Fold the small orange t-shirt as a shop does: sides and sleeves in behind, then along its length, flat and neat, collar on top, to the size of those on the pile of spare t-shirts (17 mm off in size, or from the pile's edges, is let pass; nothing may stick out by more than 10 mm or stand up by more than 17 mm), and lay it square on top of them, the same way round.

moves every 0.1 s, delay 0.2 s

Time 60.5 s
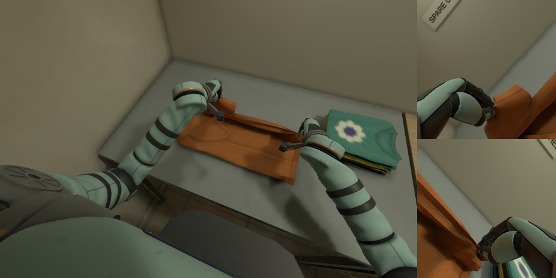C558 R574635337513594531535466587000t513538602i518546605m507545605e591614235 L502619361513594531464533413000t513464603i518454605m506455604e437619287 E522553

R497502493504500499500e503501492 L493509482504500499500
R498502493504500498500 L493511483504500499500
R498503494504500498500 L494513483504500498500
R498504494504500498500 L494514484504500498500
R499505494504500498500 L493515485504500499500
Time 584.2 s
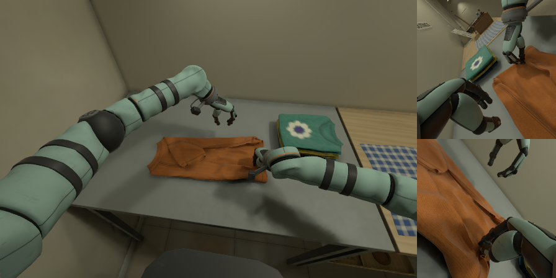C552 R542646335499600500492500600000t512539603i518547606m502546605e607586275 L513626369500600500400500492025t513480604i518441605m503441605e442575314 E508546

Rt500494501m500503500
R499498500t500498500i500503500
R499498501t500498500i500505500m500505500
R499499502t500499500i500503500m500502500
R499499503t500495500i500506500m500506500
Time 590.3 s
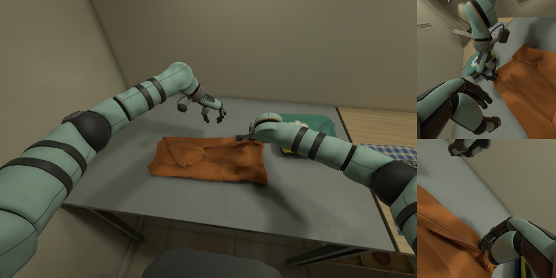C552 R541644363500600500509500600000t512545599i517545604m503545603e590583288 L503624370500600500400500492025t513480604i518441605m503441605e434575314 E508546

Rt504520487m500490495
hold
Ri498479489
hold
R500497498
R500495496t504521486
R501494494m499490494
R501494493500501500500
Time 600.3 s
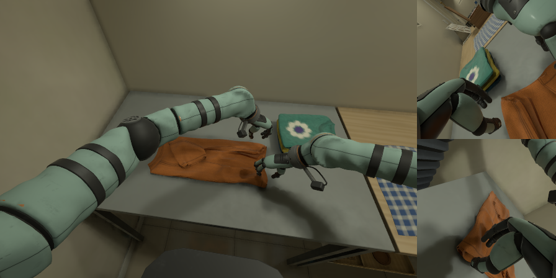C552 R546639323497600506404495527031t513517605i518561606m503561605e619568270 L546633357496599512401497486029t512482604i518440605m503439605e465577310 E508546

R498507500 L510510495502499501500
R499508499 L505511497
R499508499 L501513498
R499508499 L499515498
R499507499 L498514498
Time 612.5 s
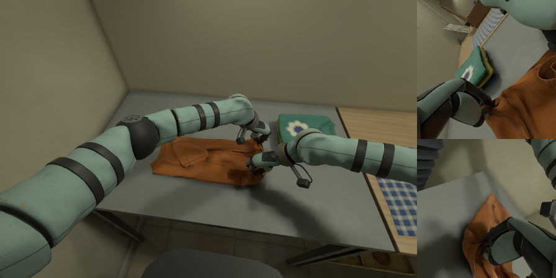C552 R539638324498600506404497527000t511537602i518545605m505548605e616569273 L545638356496599513401498486000t510460601i519454605m502450605e465577310 E508546

R508509498500500502500 L508508497501500502500
R505508498501500502500 L505507498501500502500
R503505499 L502505498m502514494
R502503499t507529482m499487494 L501502498500500501500
R500500499500500501500t505522488i498483492m499490496 L500500498t506482490i498517492m502511495
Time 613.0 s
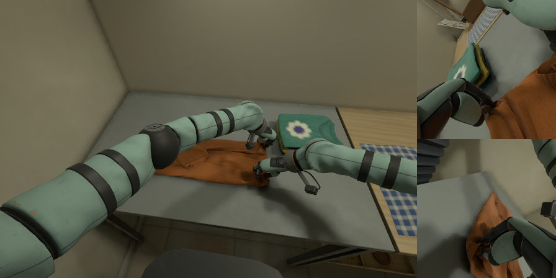C552 R544644323494600508404492527000t511537602i518545605m505548605e618573269 L549644356492599513401494486000t510460601i519454605m502450605e475578305 E508546

R498499499t503506498i499495498m500497499 Lt503498499i498505497m501504498
Rt503492502i500505501m501503500 L498498499t503511503i499497500m501499500
R498498499m501502500 L497497499t503512504i500496501
Rt504487502i500509501m501506500 L497497498500500501500t504516504i500493501m501497500
R498498499t502493501i500504500m501502500 Lt502510502m500498500
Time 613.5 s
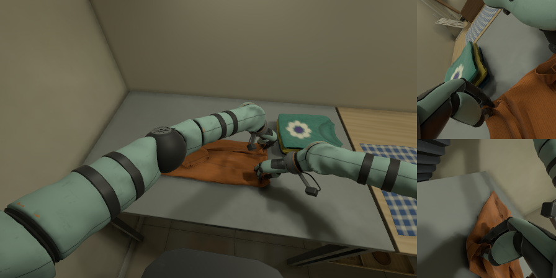C552 R545645323493599508404491527002t511534603i518547605m503549605e618574269 L550645356491599513401493486001t511465602i517452605m503449606e476578305 E508546

R498498499500500501500t500492500i500507500m500506500 Lt500507500i500490500m500495499
R498498499t499499500i500501500m500502500 Lt500500499i500494500m500499498
R498498499t499495500i500506500m500507500 Lt499504499i500490499m500494498
R498498499501500500500t500496500m500505500 L497497499i500492500
R498499499 Li500493500m500495500
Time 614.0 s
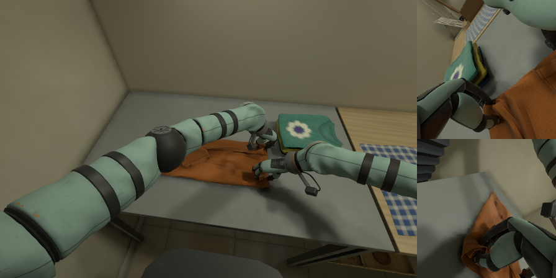C552 R544644323492599507404490527018t513524604i518555606m503554605e618574269 L550645356490599513401492486020t513476605i518443605m503444605e476578305 E508546

L498498498
Li500499500
R499498499 Li500501500m501501500
Li500502500
Li500503500m500502500
R498498499 L498497498i500503501m500502501
L497497498i500503501m500502501
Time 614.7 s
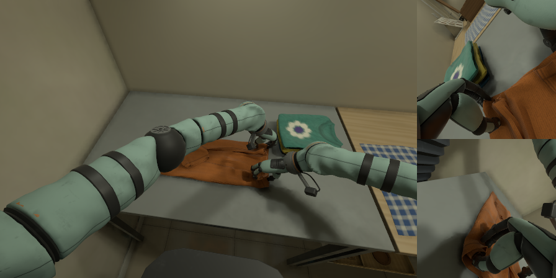C552 R544644323492599508404490527027t513520604i518559605m503559605e618574269 L549644356490599513401492486029t512480604i518437605m504439604e476578305 E508546

hold
L498498498i499503499
Li499502499
hold
Li500501500
hold
R498500499 L498499498
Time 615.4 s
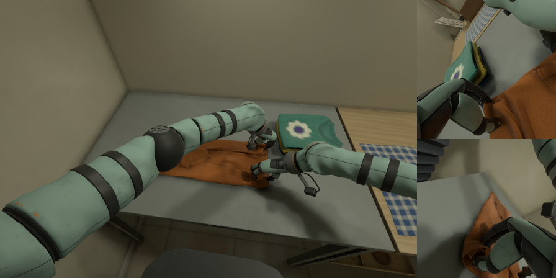C552 R544644323492599508404490527027t513520604i518559605m503559605e618574269 L549644356490599513401492486026t512480604i518441605m504441605e475578305 E508546

R498502499499500500500 L498501498499499500500
R499504499 L498503499498499500500
R499504499498500499500 L498503498498500499500
R499503499 L498502497
R498502500 L497501498499500499500m499500500e505497499
Le505496499
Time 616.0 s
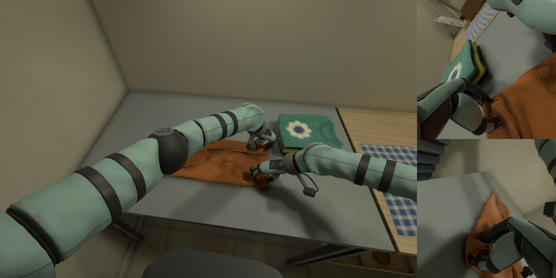C552 R543647323493600506404491527027t513520604i518559605m503559605e617575270 L549646355491599510401492485026t512480604i518442605m504441605e477579304 E508546

Li500499500
Lm500499500
R499499499500499500500i499500500
Lm501500500
hold
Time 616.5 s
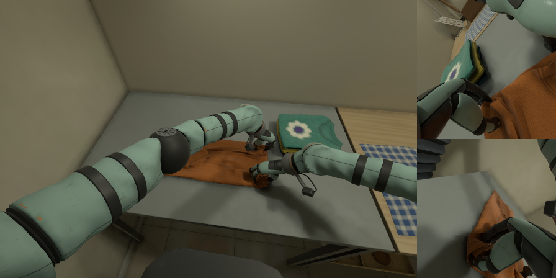C551 R543647323492600506404491527027t513520604i518559605m503559605e617576270 L549647356491599509401493485026t512480604i518441605m503441605e478578304 E508546

hold
hold
L498499498
R499500499
R499501499i501500500 L498499499
L498500499
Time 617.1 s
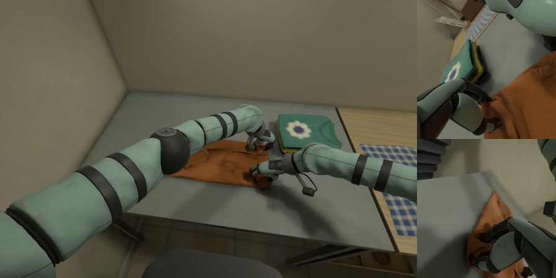C551 R543647323492600506404491526027t513520604i517559605m503559605e616576270 L549647356491599509401493485026t512480604i518441605m504441605e478578304 E508546

hold
R499501500
L498500498
R499501499
L498500499
Li500499501
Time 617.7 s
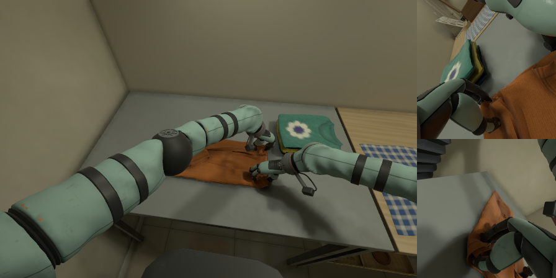C551 R544648324493600506404491527026t513520604i518559605m503559605e616576270 L549648356492599509401493485026t512480604i518442605m504441605e480578303 E508546

hold
Rt500500501i499500500m500500501 Lt501500501
Ri499499500 Li500500501m500501499
R498501499t500505499i500496499m500498499 L497501499500500501500t501495499i500503499m500502499
R497502500500500501500t501517495i500488497m500494498 L496501498t501485496i500510497m500506498
R497501500500500502500t503529489i500481494m500490496 L495501498500500502500t502475491i499517494m500509497
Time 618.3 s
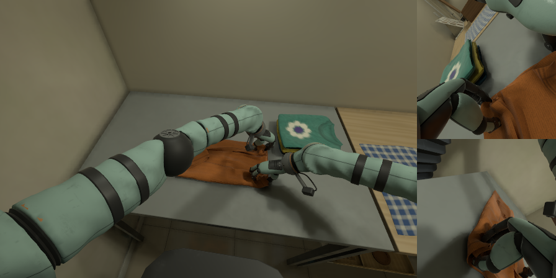C551 R544647324493600506404491527026t513520605i517559605m503559606e616576271 L549647356492599509401493486026t513481605i518443606m504442605e481578303 E508546

R497500500501500502500t504531485i499479492m500489496 L495499499500500502500t503471488i499519493m500511497
R497500499t504524487i499483492m500490496 L496498498t503475487i499516493m500510497
R497500499500500501500t503521489i499483493m500492498 L497499497500500501500i500516493
R496500499500500502500t504523487i500482492 L496500498500500502500t504477487i501518492m501508497
R496500499501500502500t504524487i500481492m501492498 L496500498t505477488
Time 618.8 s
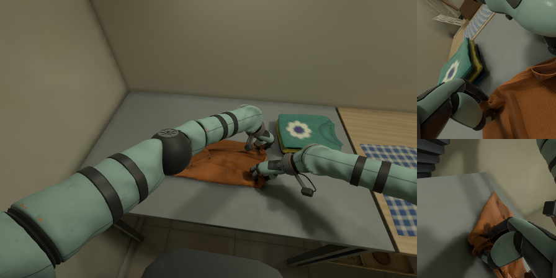C552 R542648324490599506404489527001t513536601i517549603m503550602e616578269 L548648356489599509402490486000t512465601i515452603m503451603e479578303 E508546

Rt505525486i501480491m501491497 L495501498500500501500t505475486i502520491m501509497
R497501500500500501500i502479490 L495501499500500501500
R496502500500500502500t504526485i498478490m501490496 L495501498500500502500t504474485i500521490m500510496
R497501500t504527484 L495501498t504473484m500509496
R497501500501500501500m500490495 L495501498499500502500i499521489
